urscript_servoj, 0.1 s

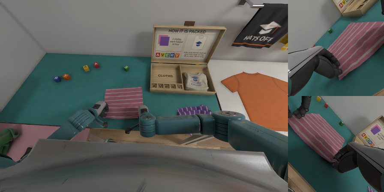R joints 42 13 -96 103 -1 -84 90, 324 25 802, 0 1 -100, 99 14 0, 0, tips 15 44 122, 21 56 124, 4 54 124. L joints -14 36 -22 120 -2 -56 43, 339 247 803, 3 0 -100, -100 0 -3, 11, tips 15 -34 124, 21 -60 125, 4 -60 125. Torso joints 380. Base. Head 3 60. Camera 112 4 1419, 50 3 -87, 6 -100 0
servoj([0.7315, 0.2309, -1.6792, 1.7929, -0.0204, -1.4739, 1.5691]) # right
rq_move(255) # right
set_thumb([0.015, 0.044, 0.122]) # right
set_index([0.021, 0.056, 0.124]) # right
set_middle([0.004, 0.054, 0.124]) # right
servoj([-0.2454, 0.6333, -0.3919, 2.1031, -0.0278, -0.9827, 0.7446]) # left
rq_move(226) # left
set_thumb([0.015, -0.034, 0.124]) # left
set_index([0.021, -0.060, 0.125]) # left
set_middle([0.004, -0.060, 0.125]) # left
set_torso([0.380])
set_base([0.000, 0.000, 0.0000])
set_head([0.0559, 1.0475])

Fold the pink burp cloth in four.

set_thumb([0.017, 0.052, 0.119]) # right
set_index([0.021, 0.048, 0.121]) # right
set_middle([0.004, 0.052, 0.123]) # right
servoj([-0.2448, 0.6306, -0.3932, 2.0957, -0.0293, -0.9770, 0.7447]) # left
rq_move(225) # left
set_thumb([0.016, -0.033, 0.124]) # left
set_middle([0.004, -0.059, 0.125]) # left
